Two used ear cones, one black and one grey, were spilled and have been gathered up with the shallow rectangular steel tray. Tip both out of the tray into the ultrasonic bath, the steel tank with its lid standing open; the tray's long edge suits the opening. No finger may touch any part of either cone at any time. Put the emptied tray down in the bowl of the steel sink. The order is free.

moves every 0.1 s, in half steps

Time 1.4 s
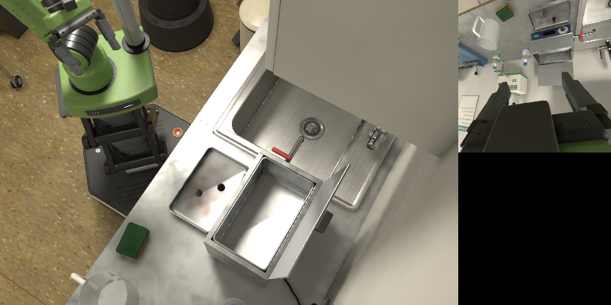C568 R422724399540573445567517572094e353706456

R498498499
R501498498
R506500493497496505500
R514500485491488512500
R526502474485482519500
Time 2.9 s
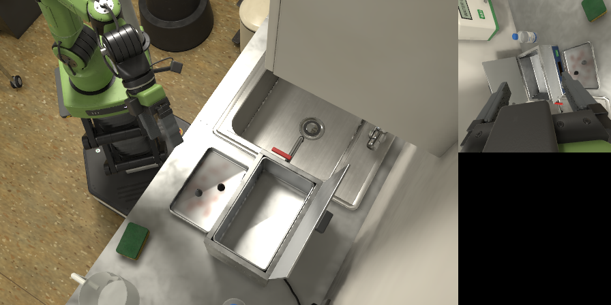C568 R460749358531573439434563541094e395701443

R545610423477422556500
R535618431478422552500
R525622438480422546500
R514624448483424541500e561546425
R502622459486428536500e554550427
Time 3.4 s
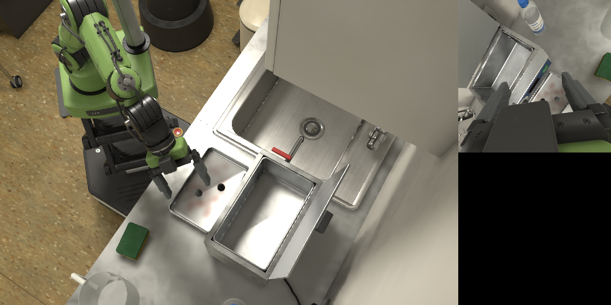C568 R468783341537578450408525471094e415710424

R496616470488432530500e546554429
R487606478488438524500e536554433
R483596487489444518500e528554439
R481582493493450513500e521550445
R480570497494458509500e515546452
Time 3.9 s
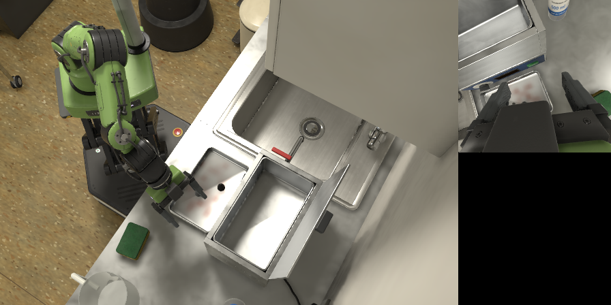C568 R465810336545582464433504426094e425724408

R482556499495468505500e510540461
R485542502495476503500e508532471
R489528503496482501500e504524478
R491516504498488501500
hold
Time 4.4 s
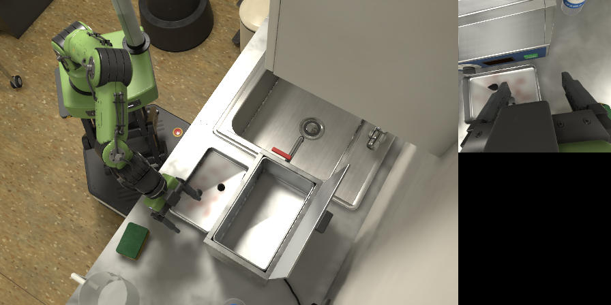C568 R463819336549582470448500415094e426732400

hold
R498498501
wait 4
R495494503
hold
hold
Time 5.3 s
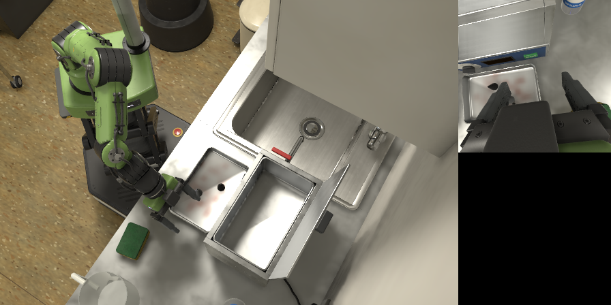C568 R462819336549582470448500415094e426732400

hold
R504512499500500500460
R512528495500500500460
R519544491500502500460
R521556489
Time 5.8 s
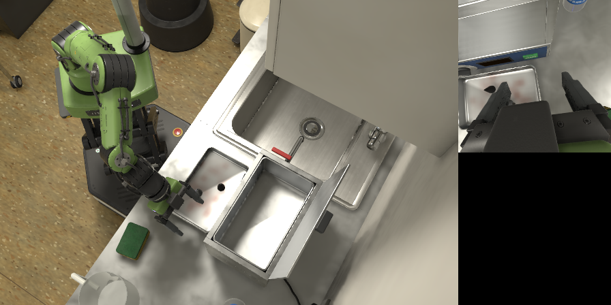C568 R465825335548582470447500415094e428736398

R519556491
R515552491499500498460
R512544495499500498470
R507538496
R505530497
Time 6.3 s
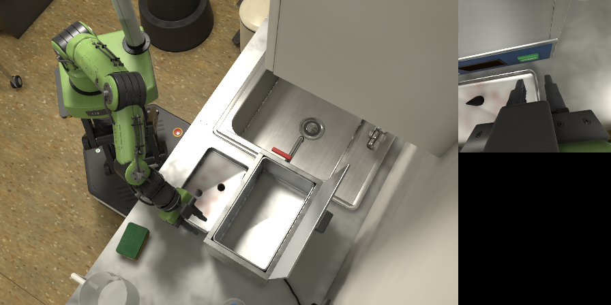C568 R470839332549582470447500415036e432747393

R504526499500500500500
R502522501
R498522499
R498510499
hold
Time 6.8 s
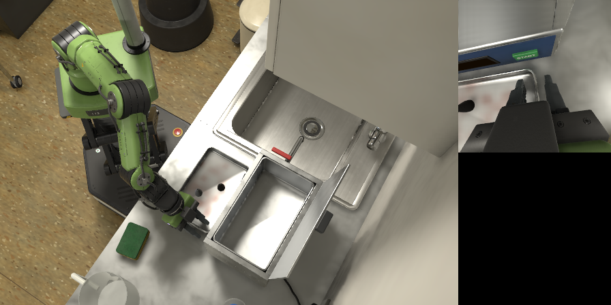C568 R471846332549582470447500415036e433752391

hold
R498498501500500500464
R498498501
hold
hold
hold
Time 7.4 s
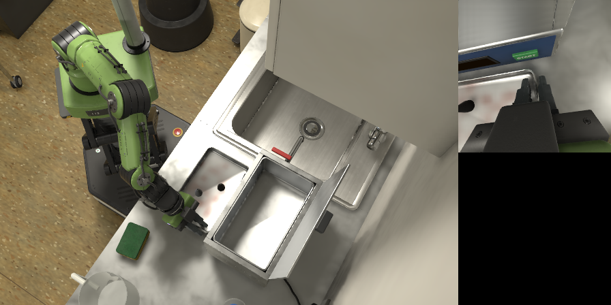C568 R471846332549582470447500415010e433752391

hold
hold
hold
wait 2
R495482503
R489464503
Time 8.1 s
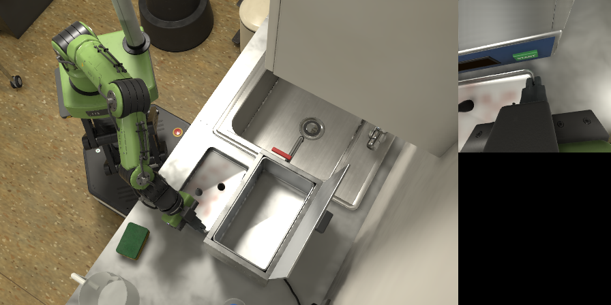C568 R470844332548582469447499415003e433751392

R484442504501500498500e491464512
R478424506499498496500e484454514
R477410508
R476402506500500494500
R483398502498500491500
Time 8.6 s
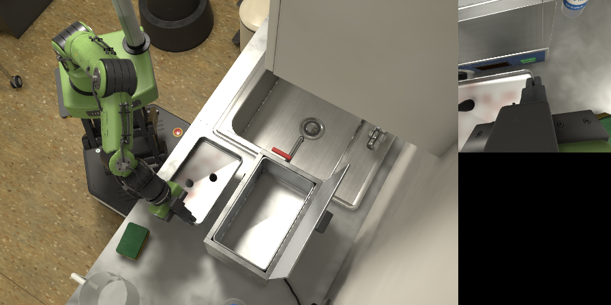C568 R465822333552579468448499415003e428737397

R490398497496500491500
R503400490495500488500
R517402484493500486500
R531414477492502483500
R540430475492504483500
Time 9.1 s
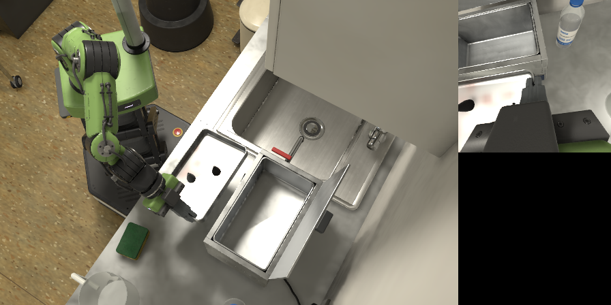C568 R470798328560570462447500415003e421726402

R537448479493504486500
R527466484494502490500
R512482493498500493500
hold
hold
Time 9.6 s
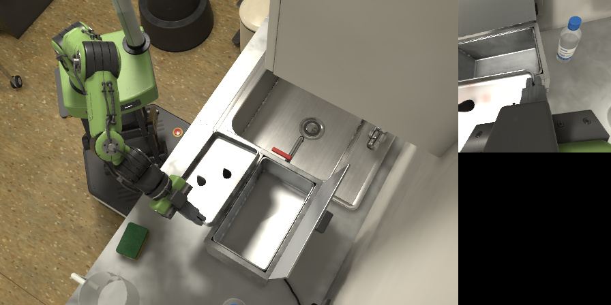C568 R475792325564565459446500416003e421726402

hold
R510486494499502496500
R525474484496502491500
R546462473492502483500
R559452464487504478500e518526486
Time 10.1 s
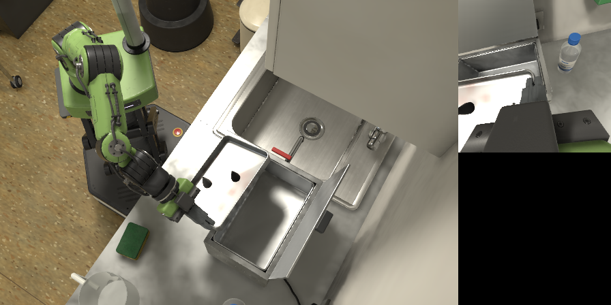C568 R483786320568557454444500417003e422728400

R567450460484504473500
R568450460483502471500
R562452462481502468500
R554456467480500468500
R545462472480498468500
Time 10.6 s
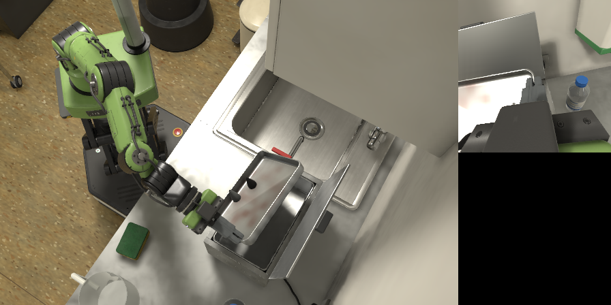C568 R500775309579529445443500418003e426738395

R537466477480498468500
R527468482480498468500
R520472489480498468500
R512472493480498468500
R506474500480496468500
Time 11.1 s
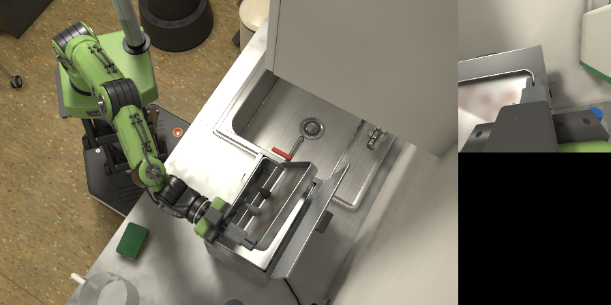C568 R508768305583494445445501417003e428749389

R501474504480496468500
R495474505480498468500
R489472510481500468500
R486472515481500468500
R480474520481500468500
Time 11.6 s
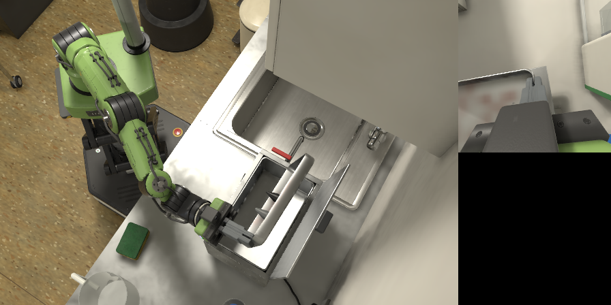C568 R506762307577461450446500416003e429759386

R475476522480500468500
R471478525480500468500
R468480529481502468500
R463480532480502468500
R460482535480504468500
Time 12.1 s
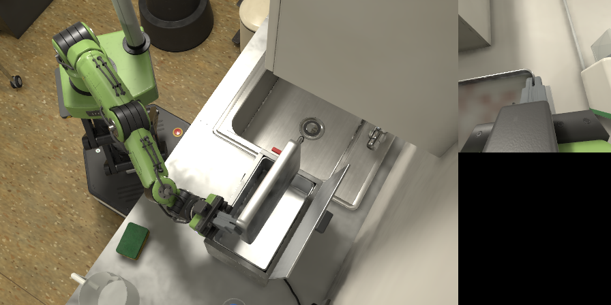C568 R498757313561432460445500417003e430768384

R457484536480504468500
R457484538480504468500
R459488537481506470500
R464488534482508473500
R470488527487506478500
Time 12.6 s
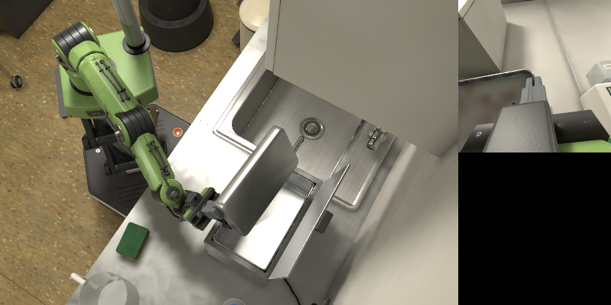C568 R488755322539413471440500420003e432775384

R478492519492504483500
R487492511494502490500
hold
hold
hold
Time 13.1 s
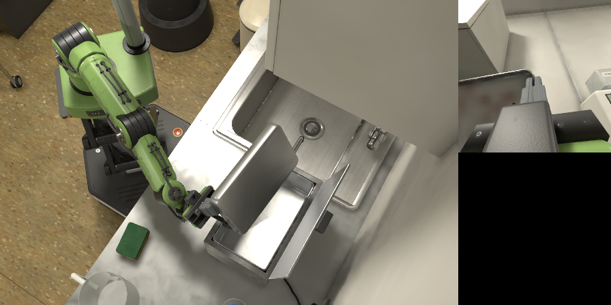C568 R486754324534410474439500421003e432778384

R497496503
hold
hold
R497494503
hold
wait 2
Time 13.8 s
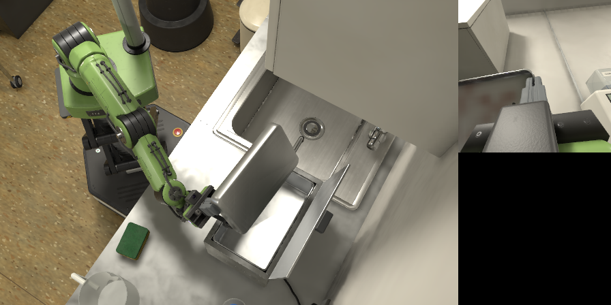C568 R487754324534410474439500421003e432778384

R508494508503498503500
R523492516508494508500
R540488527512492518500
R553486535514492524500
R555486543516492527500
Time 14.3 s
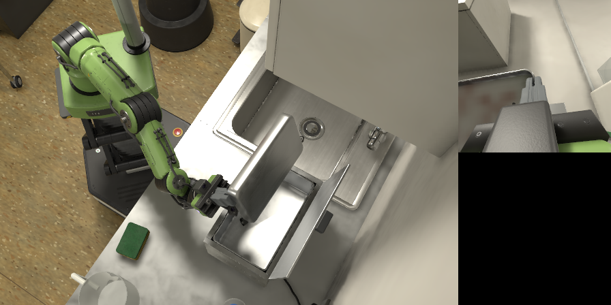C568 R497753330550420469444497417003e437767389

R555488550518490527500
R552492553517490529500
R549496558517490529500
R546500562519490530500
R543504565519490530500
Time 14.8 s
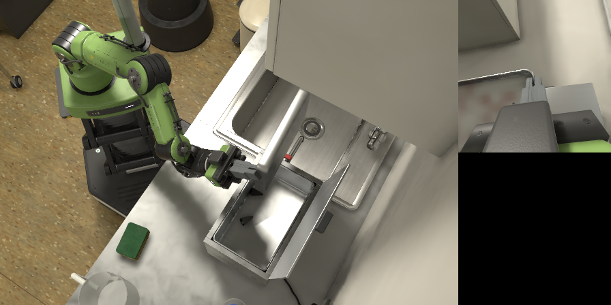C568 R512754345574444463453495412003e444748406

R538510568519490530500
R535514569519492530500
R533520571517492529500
R531526572517490529500
R526532573519490530500
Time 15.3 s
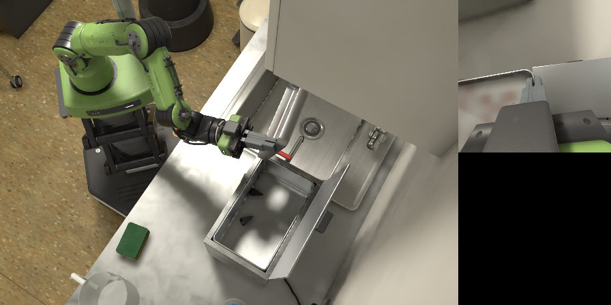C568 R522760364590475464462497408003e446735422

R526538575519490530500
R524546575517490531500e492470545
R524554575517490531500
R524562573517492531500
R525568571517494531500
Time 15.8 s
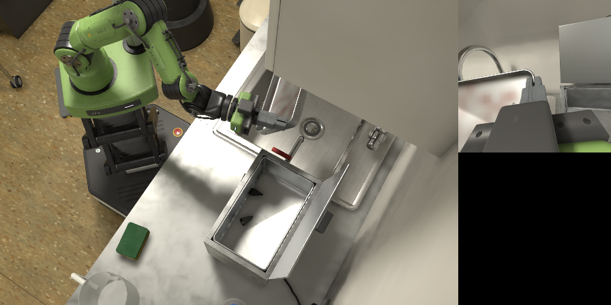C568 R530776384595508470470500405003e443727434

R523574568517496531500
R524578566515498531500
R524582564513498528500
R525586560513500528500e529528539
R523590556513502528500e532536537
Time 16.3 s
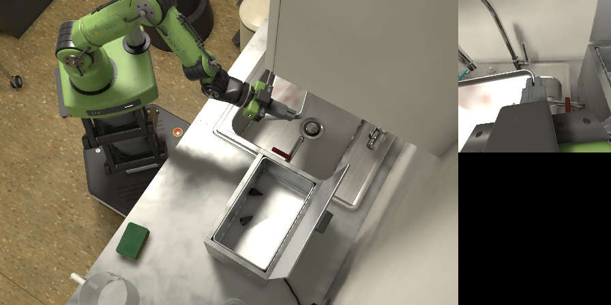C568 R537800401589538474471503404003e448731444

R521592553513502528500e532542529
R520594549511502528500
R520596542511502528500
R519600536510502525500
R516602527510504523500
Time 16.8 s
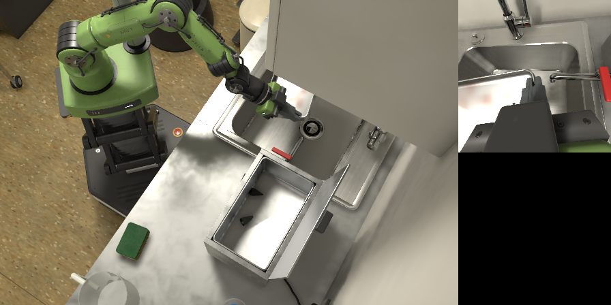C568 R544828412575562476468503405003e457745450

R512604518508504523500
R509606506507504520500
R503608497508502519500
R498608491508500519500
R491606487506500516500
